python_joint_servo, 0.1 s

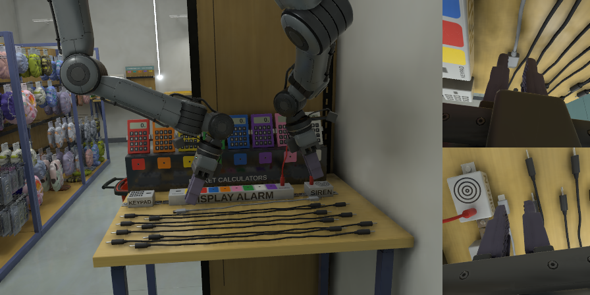R joints 37 20 -68 66 -47 -59 -39, 505 -157 892, 27 -21 -94, -62 -78 0, 20. L joints -4 -3 -38 73 13 -95 -6, 227 41 840, -38 16 -91, -51 -86 6, 20. Torso joints 668. Base. Camera -306 -734 1185, 62 75 -22, 76 -65 -4
right.servo_j([0.649, 0.344, -1.183, 1.150, -0.818, -1.036, -0.687])
right.gripper.move(0.020)
left.servo_j([-0.076, -0.056, -0.663, 1.281, 0.230, -1.665, -0.100])
left.gripper.move(0.020)
torso.move(0.668)
base.move(0.000, 0.000, 0.000)

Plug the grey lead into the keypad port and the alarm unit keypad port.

right.servo_j([0.650, 0.345, -1.183, 1.149, -0.817, -1.034, -0.688])
left.servo_j([-0.109, -0.080, -0.560, 1.263, 0.186, -1.649, -0.180])
